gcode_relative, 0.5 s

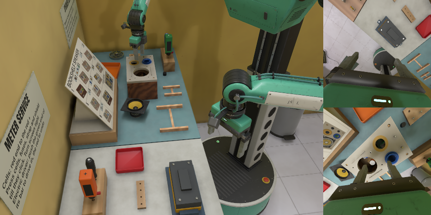R 344 -505 207, 0 0 -100, -87 -49 0, 60. L 548 290 335, 0 0 -100, 0 -100 0, 110. Base. Camera 1043 630 963, -45 -61 -65, -80 60 -1

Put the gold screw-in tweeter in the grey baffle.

T1 G91 G1 X0.4 Y0.8 Z0.3
T2 G91 G1 X0.4 Y0.9 Z-0.4
M100 (base) -7.2 51.1 -7.6
